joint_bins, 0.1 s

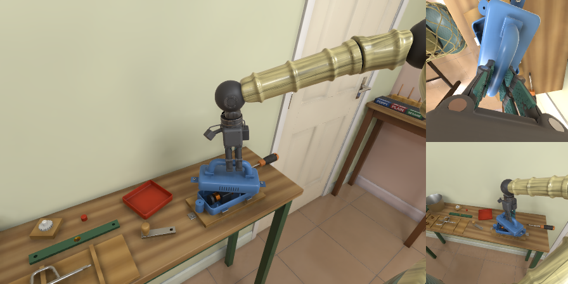R joints 134 46 42 115 -68 -76 0, 646 -276 1028, -10 -12 -99, 78 -62 0, 21. Torso joints 644. Base. Camera 191 196 1514, 65 -54 -53, -60 -80 7

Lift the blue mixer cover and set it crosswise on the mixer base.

127 128 128 127 131 127 144 0 128 128 128 128
